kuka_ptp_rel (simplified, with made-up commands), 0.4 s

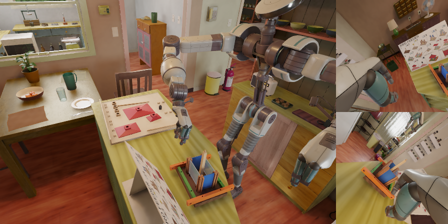R joints 98 28 -104 98 74 -29 -10, 685 125 131, 31 8 -95, 10 99 12, 24, tips 22 28 153, 22 89 155, 8 54 93. L joints 110 93 -89 105 -103 66 -154, 580 632 348, 0 0 -100, -98 -20 0, 15, tips 21 -33 153, 23 -83 155, 8 -54 93. Torso joints 553. Base. Camera 1108 766 822, -40 -72 -56, -88 47 2

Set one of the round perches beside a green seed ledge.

R: PTP_REL {A1 -1.99, A2 5.09, A3 -1.93, A4 -0.62, A5 9.76, A6 0.90, A7 -10.23}
L: PTP_REL {A1 -0.10, A2 -0.17, A3 -0.10, A4 -0.08, A5 -0.08, A6 -0.02, A7 0.10}
L: GRIP(14.6)
